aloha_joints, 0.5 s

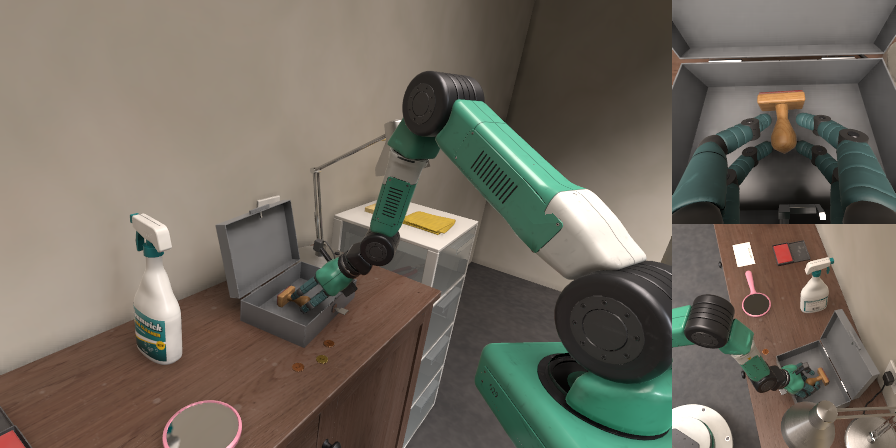R joints 68 55 113 -41 -31 102, 360 -506 31, 53 -39 -75, -59 -80 0, 26, tips 18 -21 146, 18 21 146, -18 22 146, -18 -21 146. Torso joints 826. Camera 472 326 534, -18 -92 -34, -98 16 10
[1.180, 0.963, 1.967, -0.712, -0.544, 1.778, 0.21, 0.018, -0.021, 0.146, 0.018, 0.021, 0.146, -0.018, 0.022, 0.146, -0.018, -0.021, 0.146, 0.826]

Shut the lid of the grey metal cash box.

[1.184, 0.885, 2.000, -0.763, -0.522, 1.821, 0.59, 0.018, -0.045, 0.146, 0.018, 0.045, 0.146, -0.018, 0.045, 0.146, -0.018, -0.045, 0.146, 0.826]
